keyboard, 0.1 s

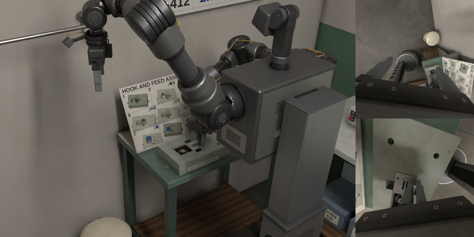R 121 1099 1622, 0 100 0, 90 0 -44, 8. L -236 622 1269, 0 100 0, -9 0 100, 110. Base. Camera 1169, 1 52 86, 100 -2 0

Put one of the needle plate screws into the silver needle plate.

R> f1 x2
